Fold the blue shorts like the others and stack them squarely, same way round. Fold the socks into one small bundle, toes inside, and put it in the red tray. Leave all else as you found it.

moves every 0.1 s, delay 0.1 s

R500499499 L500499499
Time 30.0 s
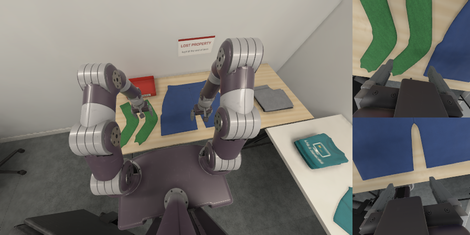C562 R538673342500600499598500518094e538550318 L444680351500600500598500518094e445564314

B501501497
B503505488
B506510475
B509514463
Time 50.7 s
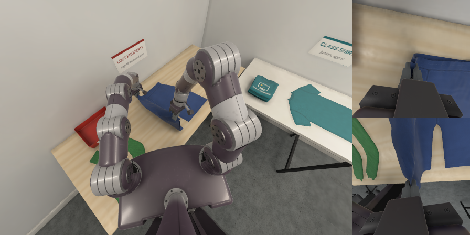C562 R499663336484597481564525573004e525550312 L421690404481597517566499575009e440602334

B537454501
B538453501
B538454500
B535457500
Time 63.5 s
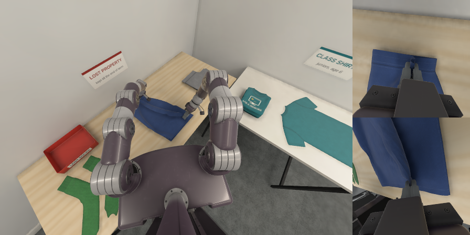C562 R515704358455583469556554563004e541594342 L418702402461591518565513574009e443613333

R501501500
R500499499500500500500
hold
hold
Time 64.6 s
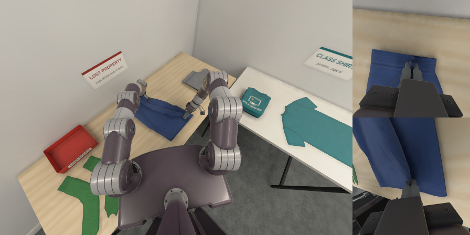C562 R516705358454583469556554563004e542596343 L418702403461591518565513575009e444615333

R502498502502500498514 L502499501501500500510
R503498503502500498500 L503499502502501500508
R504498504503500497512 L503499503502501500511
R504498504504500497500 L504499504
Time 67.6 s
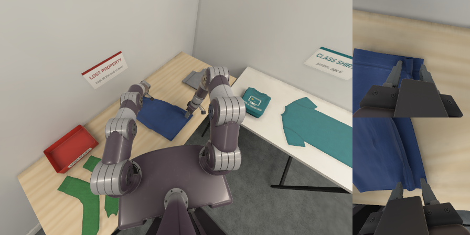C562 R524705364476596489564524573048e539587340 L423702410461586532566503575048e447616332

R507500506503500496500 L505499506504500501497
R507500507503500497500 L506498507504500500500
R508500507503500498500 L506499507504500500500
R509500508502500498500 L507499507504500501500
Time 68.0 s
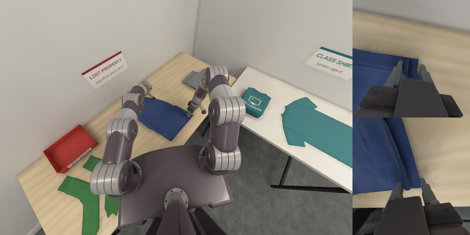C562 R527706367482598494565517574048e538587340 L426702413460584537566499575045e448618332

R510500510502499497500 L507499507504500501500
R510500511503500497500 L507499507504500500500
R510500510503500497500 L508499507504500500500
R509499509 L508499506504500501500
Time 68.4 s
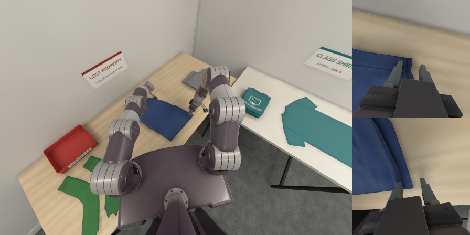C562 R531706372485599497566512575048e540587340 L429702417459581541566495575045e450622332

R509499509501500498500 L506499506503500501500
R508499509502500498500 L506499505503500500500
R507499507502500498500 L506499504
hold
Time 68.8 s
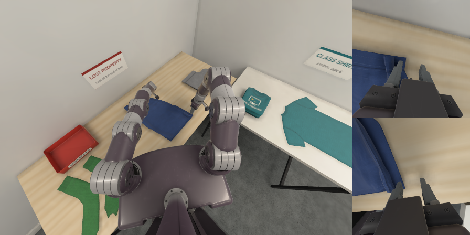C562 R535707376488599500566508575048e541589341 L432702420458579545566492575045e452628331

R501499500
L499498498501500500500
hold
hold
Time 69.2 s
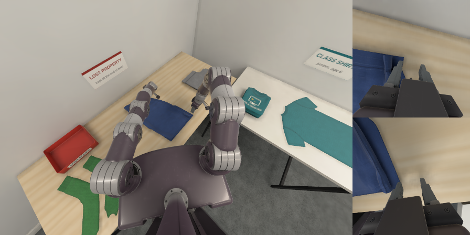C562 R537707377489599501566507575048e542589342 L433702421459579546566491575045e452629331

L500499498
hold
R499498499
hold
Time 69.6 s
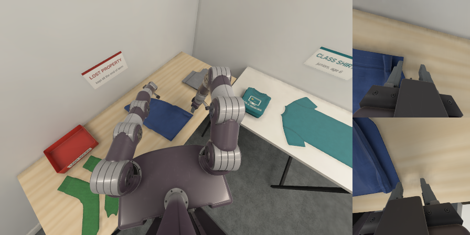C562 R537707377489599501566507575048e542589342 L433702421459579546566491575045e453630331

hold
R499499499
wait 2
R500497499 L499496497
R500490499e500492503 L499490497e500490501
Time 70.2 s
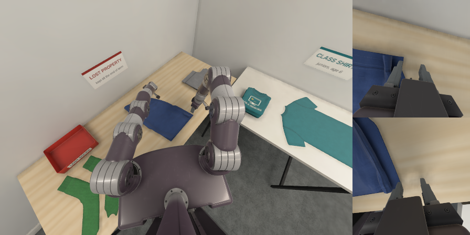C562 R536706377489599501566507575048e542589342 L433702421458579546566491575045e453630331

R500482499e500483503 L500481498e500483501
R499476499e500479501 L500475498e500475501
R499476498e500479499 L500475497e500475501
R500477499e500480500 L499476497e500479500
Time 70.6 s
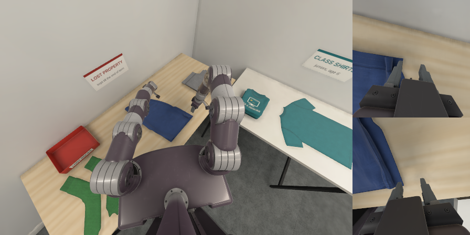C562 R536705377489599501566507575048e542587342 L433701421458579546566491575045e453627331

R500479499e500481502 L499479498e500483499
R500484499e500486502 L499484498e500490498
Re500494502 Le500499498
hold
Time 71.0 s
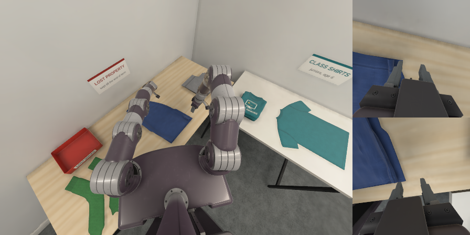C562 R536705377489599501566507575048e542587342 L433701421458579546566491575045e452627331

L500499498
hold
R499498499
R499498499500501500503 L499498497500501500500
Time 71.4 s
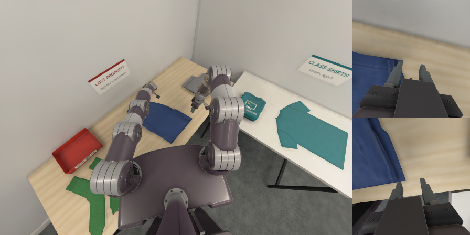C562 R536706377489599501566507575048e542588342 L433702421459579546566491575045e453628331

R496497500500504500500 L500497493499504500500
R493495501500507499500 L501495488497507499504
R491494502500509499500 L502493485496509498500
R490494502499510499505 L502492483496511497503
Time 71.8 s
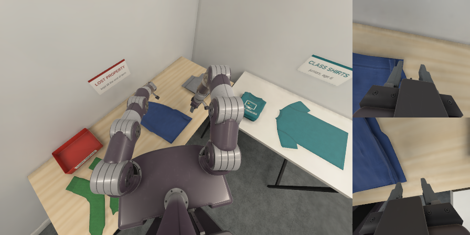C562 R535705378490599501570507571051e540587342 L433701419461580547570492571050e452621331

R489493503499511498500 L503493482495512497500
R488493503499511498503 L503493481495512497504
R487493503499512498500 L503493479495513497500
R486493503499514498504 L504493477494514497505
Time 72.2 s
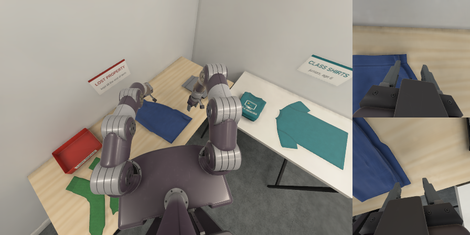C562 R530702380492600501581505559059e536586342 L435698412473584547581494558057e449606331

R485493503500515498500 L504494476493515496500
R484494503500514498504 L505494476493515496504
R484494503499515498500 L505495474494516497500
R483495503499516498503 L506496472493517497505
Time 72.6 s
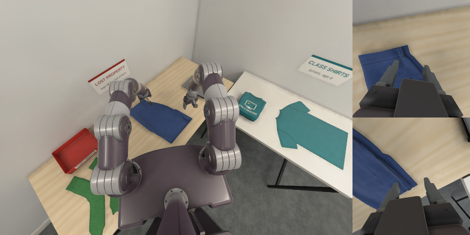C562 R524700381496600501592503540067e531584342 L437696403487589544592494539066e445594330

R482496503499516498500 L506497471493517497500
R482497503499517499503 L506498472494517497503
R482498503499517500500 L507499472495517499500
R481499502498517500503 L507500472497518501503
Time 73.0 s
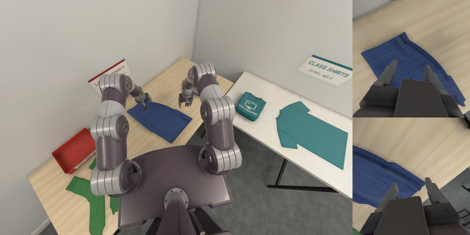C562 R517699383500600500599500516073e525585342 L439695391501593537599493516074e442585328

R480499502498517501500 L506500471498518502500
R480499502498517501503 L506500470498517502503
R481499502498517501500 L507500470498517501500
R480499501498516501503 L508501470499517501500
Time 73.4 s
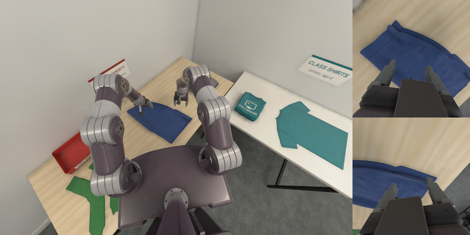C562 R508699385499600497599501489079e520588342 L442695379508594532599496489080e441582323

R480499501498515501500 L508502471499516502500
R481499502499515501500 L507502471498516502505
R482499501499515501500 L507502472498515502500
R483498501499514501505 L507502473498514502500
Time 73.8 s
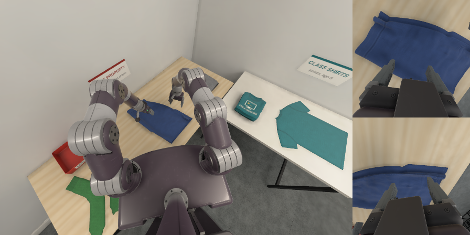C562 R499699386497600494594501466082e516592342 L445696367513595528594498465085e441581316

R484499500498513501500 L507503474498514502500
R484499501499512501500 L507503476499513501504e501498494
R485500500499511501500e496503500 L506503478499511501500e501500494
R486499500499511501503e494507500 L506503479499510501500e501501498
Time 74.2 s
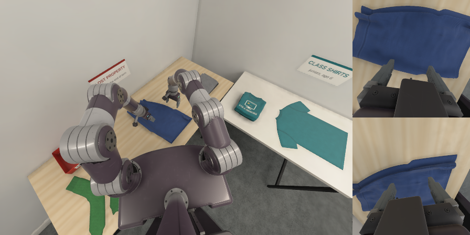C562 R492699387495600493585500447087e513595342 L448697356515596524584500446089e442580311

R488499500499510501500 L506503481499510501500
R489499500499508501500e498503500 L505502483499509501500e502503491
L503501489499505501500
R498499499500501500500 L501500496
